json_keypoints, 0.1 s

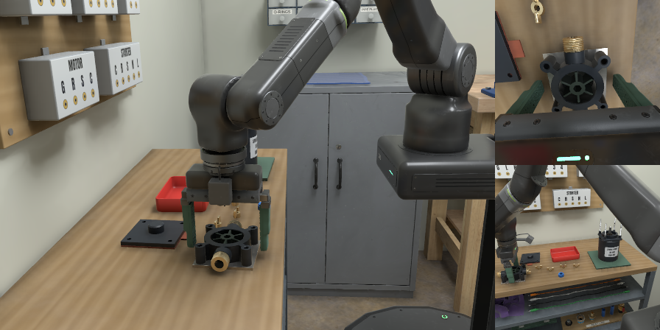R 516 433 26, 0 0 -100, -99 10 0, 107. Camera 439 1136 370, 6 -95 -30, -100 -5 -3
{"arm": {"points": [516.0, 433.3, 146.2, 578.8, 426.5, 26.1, 452.6, 439.4, 26.3]}}

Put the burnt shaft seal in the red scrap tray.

{"arm": {"points": [516.0, 432.7, 168.4, 578.8, 425.7, 48.2, 452.6, 439.2, 48.5]}}
